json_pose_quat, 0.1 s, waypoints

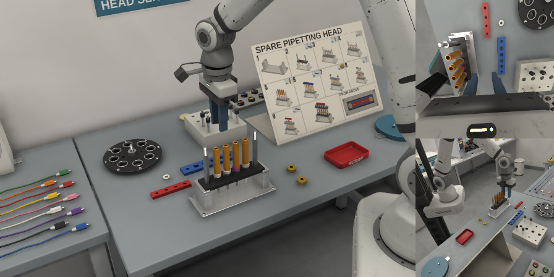R 504 -208 172, 1 0 -100, 69 -72 1, 32. Base. Camera 234 622 665, 29 -80 -52, -95 -31 -6
{"arm": {"position": [0.504, -0.208, 0.172], "rotation": [0.004, 0.927, 0.374, 0.004], "gripper": 0.032}, "base": [0.000, 0.000, 0.000]}

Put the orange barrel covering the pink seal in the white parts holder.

{"arm": {"position": [0.469, -0.171, 0.179], "rotation": [-0.002, 0.928, 0.373, 0.000]}}
